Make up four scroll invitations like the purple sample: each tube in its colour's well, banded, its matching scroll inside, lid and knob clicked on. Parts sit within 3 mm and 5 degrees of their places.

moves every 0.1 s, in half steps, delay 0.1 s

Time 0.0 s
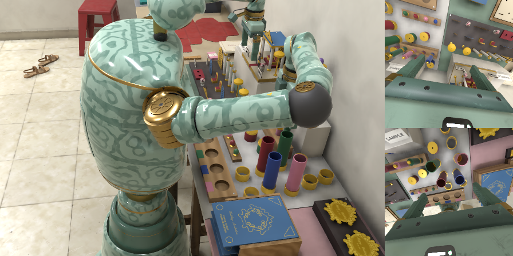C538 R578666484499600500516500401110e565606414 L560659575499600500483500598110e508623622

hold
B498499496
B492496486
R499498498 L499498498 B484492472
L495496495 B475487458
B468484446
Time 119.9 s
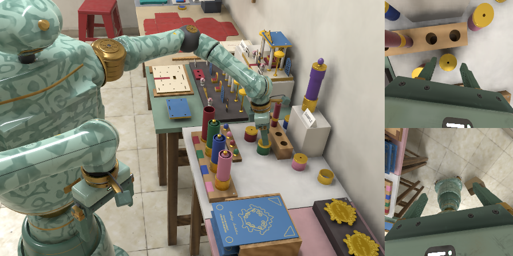C538 R463666384499600500437500422110e401607347 L577718522525597495482500402058e504639558

hold
hold
hold
L502520501
L502542501e512504485
L502550501
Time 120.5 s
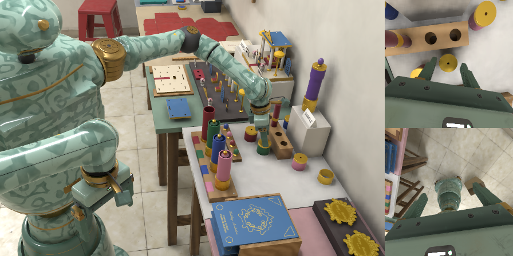C538 R463665384500600500437500422110e401607347 L577721523525597495482500402058e504640558

L500544500500500500500
L498532501
L500514500
hold
hold
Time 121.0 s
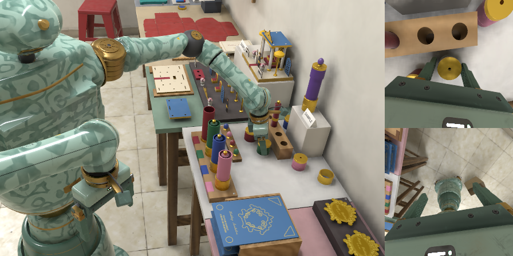C538 R463666384499600500437500422110e401607347 L577729523525597495483500402058e507642554

L498498499500500500479
hold
hold
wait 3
L496476499
L486450498501500502500
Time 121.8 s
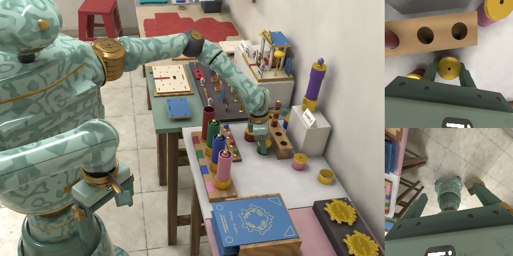C538 R463666384499600500437500422110e401607347 L577729523525597496483500402046e507642554

L464430495502500507500
L443422489501500511500
L431416486503500513500
L427416487502500515500
L425416486502500515500
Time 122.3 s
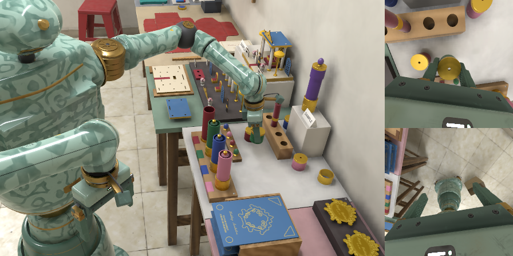C538 R463666384499600500437500422110e401607347 L567712520520598497482500402046e500637562

L425416486502500515500
L426416484502500515500
L426416484502500515500
L422424483504500516500
L419430485504500516500
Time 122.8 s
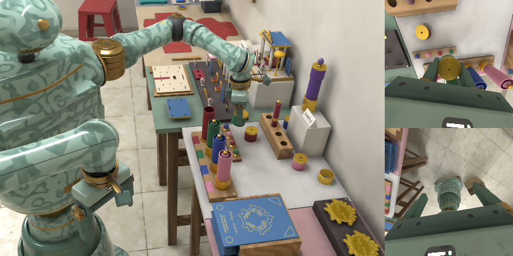C538 R463666384499600500437500422110e401607347 L548691516509600498483500402046e493634569

L427446487503500513500
L439462488501500511500
L453492490502500509500
L465516493
L480522497501500504500
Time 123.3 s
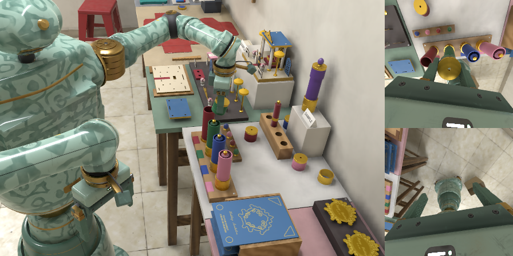C538 R463666384499600500437500422110e401607347 L531679512500600500482500402046e490633571

L492514498
L498506499
hold
hold
hold
hold
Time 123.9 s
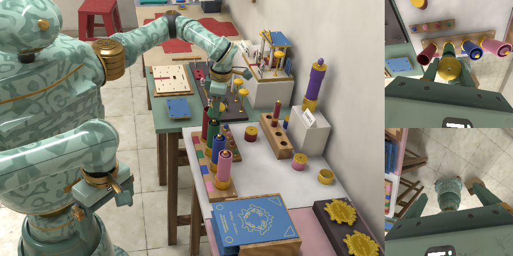C538 R463666384499600500437500422110e401607347 L528682512498600501482500402046e490633571

L509522498
L516540496501500498500
L513538497
L504522499
L493510502
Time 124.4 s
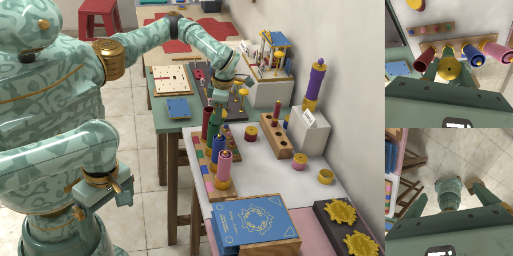C538 R463666384499600500437500422110e401607347 L531689511498600501482501402046e491633570

L485504502499500498500
L487502503496500484500e474504520
L493502502495500472500e462506527
L496504501493500465500
L496508501493500465500
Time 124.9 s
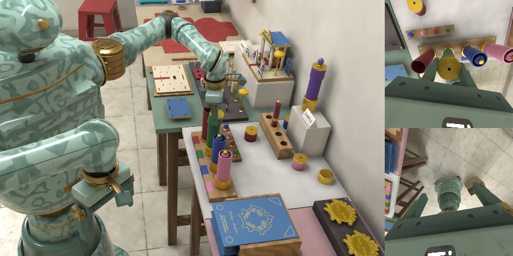C538 R463665384499600500437500422110e401606347 L529690512512599499483501402047e486634574

L498512499494500476500
L500516500
L500518500
L500516500
L499516502
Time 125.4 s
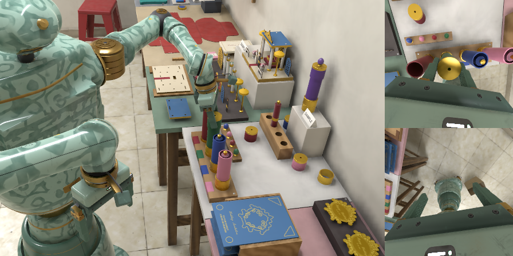C538 R462665384500600500437500422110e401606347 L528693512526596495483500402047e480634577

hold
L501508502
L501502502
L502500501
hold
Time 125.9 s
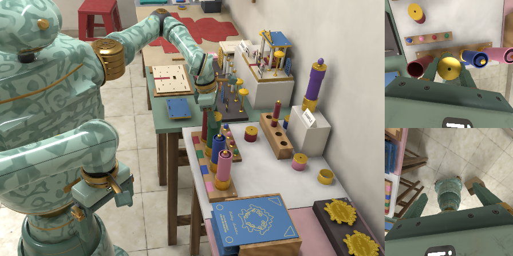C538 R463666384499600500437500422110e401607347 L528693512526597495483500402047e480634577

hold
hold
L499500502500500500511
hold
L500500500
hold
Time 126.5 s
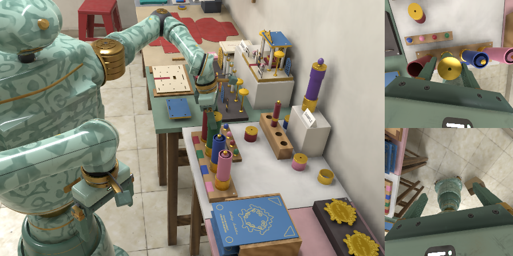C538 R463665384499600500437500422110e401606347 L528693512525597495483500401058e480634577

L500496500
L498476499500498500500
L499452502501496502495
L506434502500492506500
L516432500500490508494e522498489
L533446501499488510500e534502480
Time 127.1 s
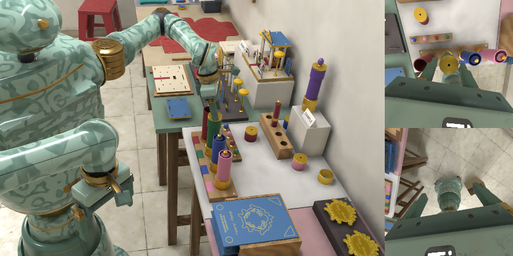C538 R463665384499600500437500422110e401606347 L529683512523597497487500401046e481633577

L547468502500488508494
L555496502500490508500
L553522502500490508492
L543554503502488509500
L532580502501486511500
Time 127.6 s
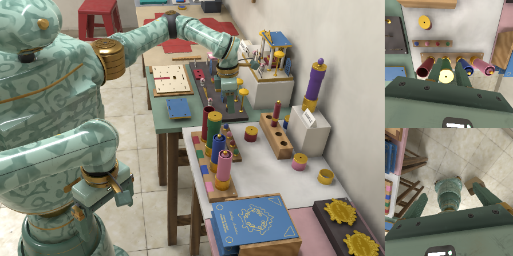C538 R463666384499600500437500422110e401606347 L542681512515599498497498400032e490633571

L527596501499484510500
L524602502499484510500
L520606503499482510500
L516604502499484510500
L508588500500488508500
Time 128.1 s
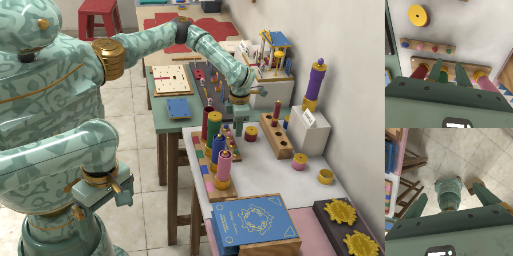C538 R463666384500600500437500422110e401606347 L548706513504600500512499401032e497635565

L502568501500490506500
L498542499
L498522499
L498508501
hold
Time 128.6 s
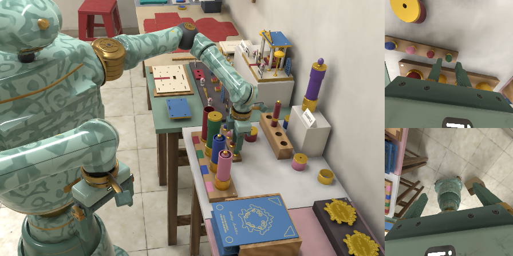C538 R463665384499600500437500422110e401606347 L549719513500600500518500402032e502638561

hold
hold
hold
L502516501
L502532501
L501540498498500501500
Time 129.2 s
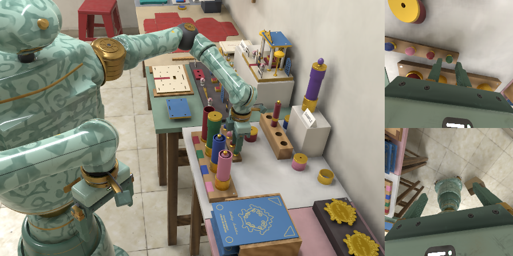C538 R463665384499600500437500422110e401606347 L549722513500600500517500402032e502638560

L500538500
L500524500
L498512501
hold
L500500500
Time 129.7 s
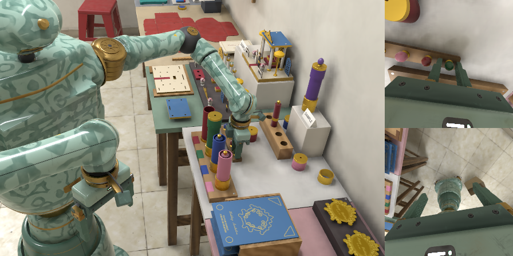C538 R463666384499600500437500422110e401606347 L549729513500600499517499402032e504641558

hold
L500498500500500500476
hold
hold
hold
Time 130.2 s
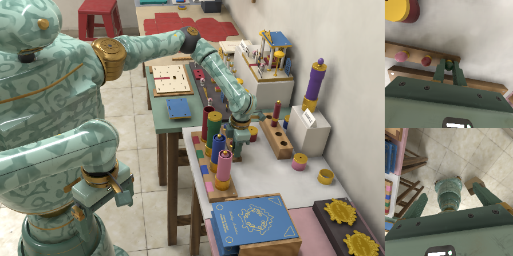C538 R463666384499600500437500422110e401606347 L549729513500600499517499402019e504641558

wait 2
L500472500
L500442500
L498412501
L496394501
L492384500
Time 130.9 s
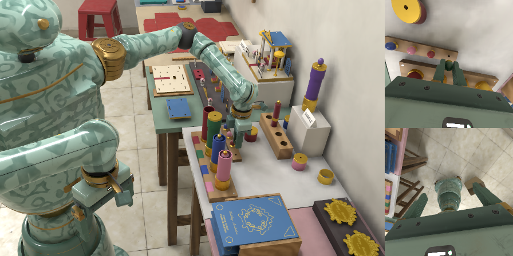C538 R463666384499600500437500422110e401606347 L549715513500600499517499402019e501638561

L487384501
L485386500
L480392499
L465410499
L447432498
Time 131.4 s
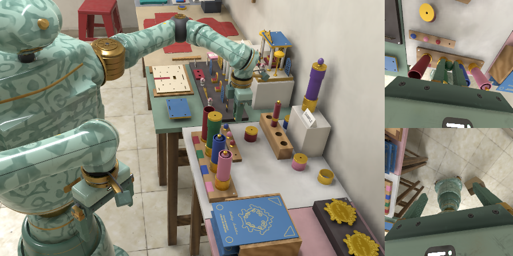C538 R463666384499600500437500422110e401606347 L546686513500600499517499402019e497634566

L430454498e475500522
L422470498e472504526
L435496497
L455516496
L475524500
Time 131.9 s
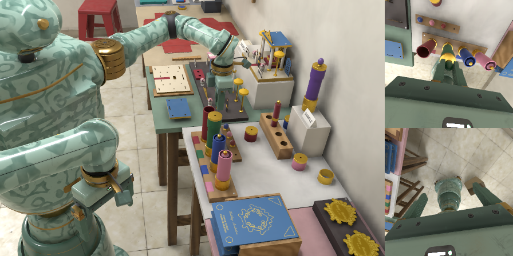C538 R463665384499600500437500422110e401606347 L529678512500600499517499402019e490633571

L492516500
hold
hold
hold
L500500500
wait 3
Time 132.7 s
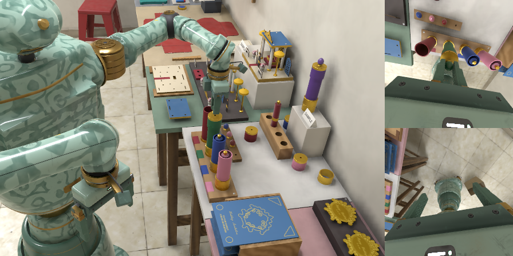C538 R463666384499600500437500422110e401606347 L527682512499600499517499402019e488633572

L501504498502500501500
L502510499502500499500
L502510499502500499500
L500508500
L498514499
L498522499
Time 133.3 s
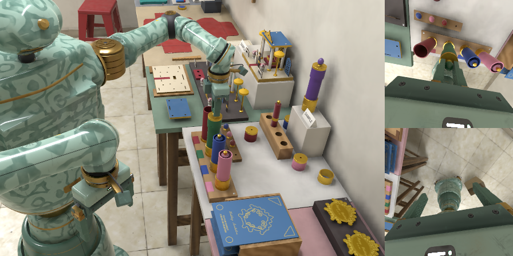C538 R463666384499600500437500422110e401606347 L528684512500600501517501402019e489633572

L500516500
L499514502
L499508502
L499502502
hold
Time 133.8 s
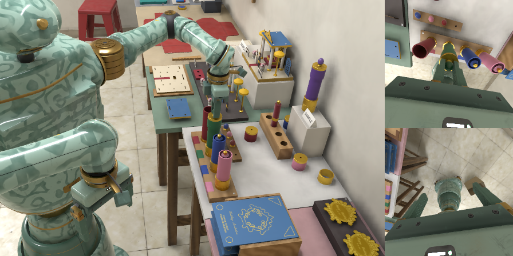C538 R463666384500600500437500422110e401607347 L528685512500600501517500402019e489633572

hold
hold
hold
L500500500500500500500
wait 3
L500500500500500500513
hold
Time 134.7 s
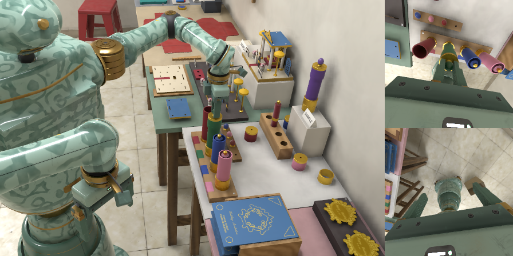C538 R463666384499600500437500422110e401606347 L528685512500600500517500402019e489633572

hold
hold
L498498501
L498484501
L498466499
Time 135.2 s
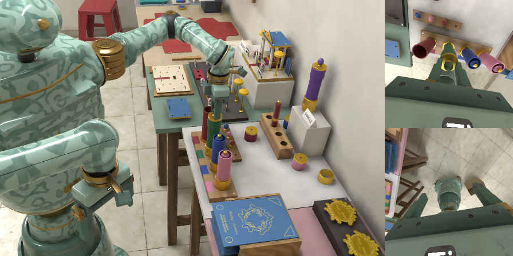C538 R463666384499600500437500422110e401606347 L528685512500600500517501402032e489633572

L500454500
L500452500
L500466500
hold
hold
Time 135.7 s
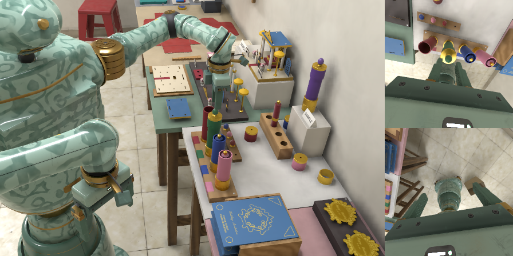C538 R463666384499600500437500422110e401606347 L528675512500600500517500402032e490632571

hold
B501502499
B505508497
L499500502 B512517493
B518525489
B522530487
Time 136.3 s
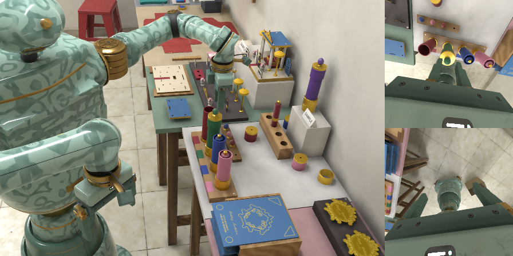C538 R465665385500600500436500423110e404606349 L531674512500600501516500401032e495632572

B523532486
B522530487
B517524489
B511515493
hold
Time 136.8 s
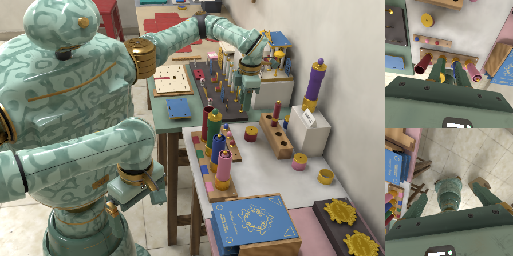C538 R480666386499600500433500426110e416606353 L552675510500600500512500401032e517632572

hold
hold
hold
hold
hold
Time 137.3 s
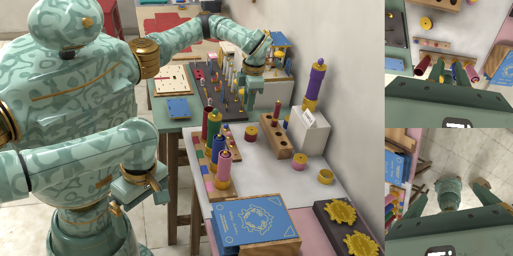C538 R481665386500600500433500426110e417606353 L554675510500600500511500401032e519632572

hold
L507478498501500498503
L518460494501500496507
L534460488500500492500
L548472484501498488505
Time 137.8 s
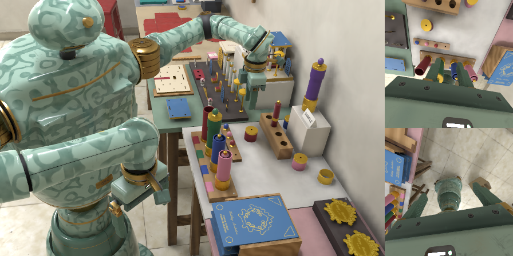C538 R481666386499600500433500426110e417606353 L555671509501600501511501401039e521632570

L563498482502498484500
L570526477502498484506
L577550475503498480500
L581564474502498478506
L581570474502500476500
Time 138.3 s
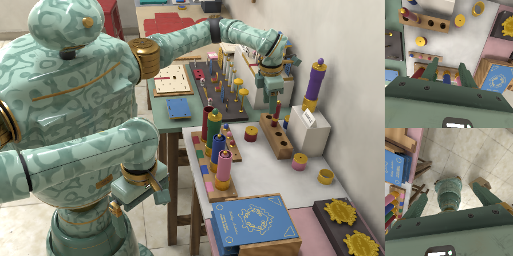C538 R481666386500600500433500426110e417606353 L572673504514599503513501401050e528633563

L581570476502500476500
L581570476502498476500
L583570475502498476500
L584570473502498476500
L581570474502500476503e527522453
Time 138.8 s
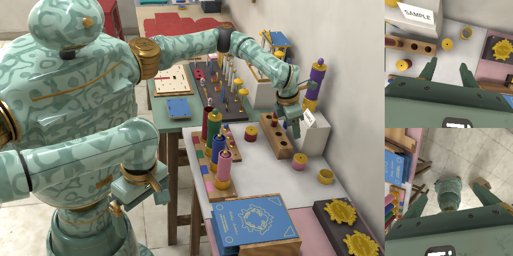C538 R481666386500600500433500426110e417606353 L594691498533594506515501401056e535637554

L581570474502500476500
L583568475501498473500
L581568474502498476500
L575566476502500476500
L559558481501500480500
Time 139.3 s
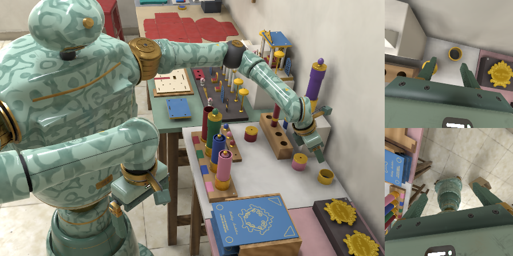C538 R481665386500600500433500426110e417607353 L615710491550586509517501402059e542645539

L541546486500500485500
L520530493500500492500
L506518500
L499508502
hold
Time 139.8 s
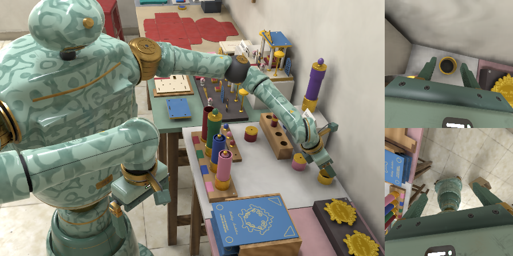C538 R481666386500600500433500426110e417607353 L625720488559580511518500402059e544652530

hold
hold
hold
L501514498
L501530498501500498500
L501538498
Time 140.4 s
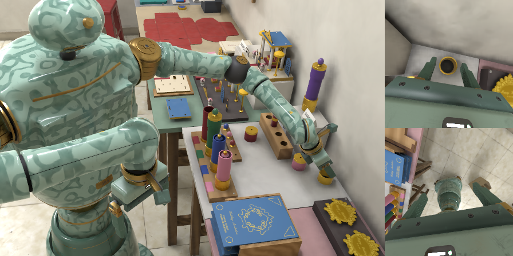C538 R481665386499600500433500426110e417607353 L625722488559580510518500402059e544652529

L500534500
L500522500
L498510499
hold
hold
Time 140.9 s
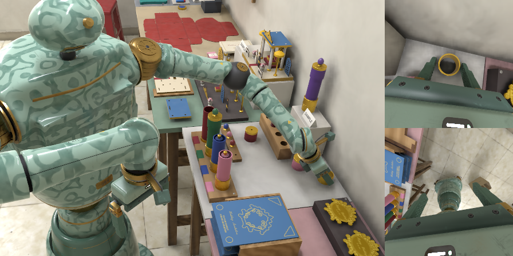C538 R481666386499600500433500426110e417607353 L625729488560580511518500402059e544656526

L499498502500500500481
hold
hold
hold
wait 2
L495474503499500502500
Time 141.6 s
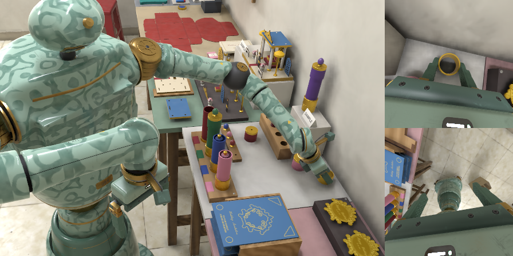C538 R481666386499600500433500426110e417607353 L625729488560580511518500402048e544656526

L488450507
L470434521498500506500
L448430534498500508500
L432432546499500510500
L422438552499500510500
